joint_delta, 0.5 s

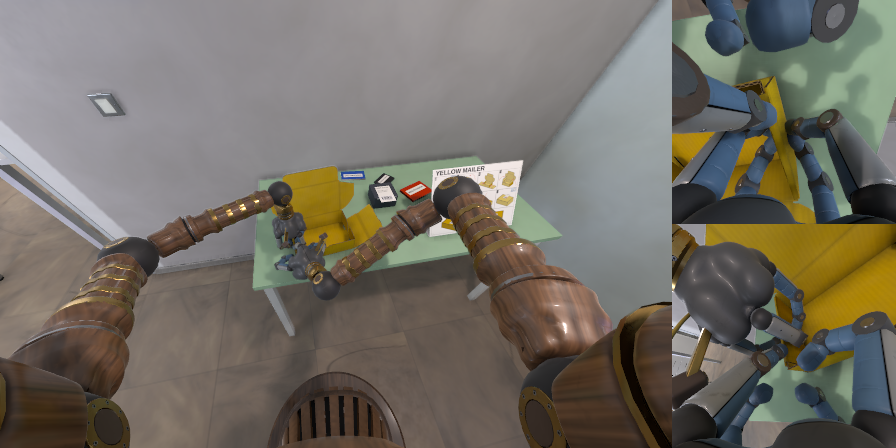R joints 16 79 -131 117 -9 -74 -65, 628 119 88, 79 40 -46, -41 -21 -89, 20, tips 0 -5 181, 34 0 133, 0 34 132, -34 0 132. L joints 39 66 -95 92 66 -85 10, 693 140 39, 0 -2 -100, -71 70 -2, 8, tips 0 14 172, 13 -6 172, 1 -14 170, -11 6 171. Torso joints 375. Base. Camera 114 -4 816, 66 -4 -75, -6 -100 0

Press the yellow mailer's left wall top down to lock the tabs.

R499495496492498506502487t500509495i500500500m500500500r500500500 L500499500497501502495492t500486491i475507481m501520486r522494484 T499 B500500500
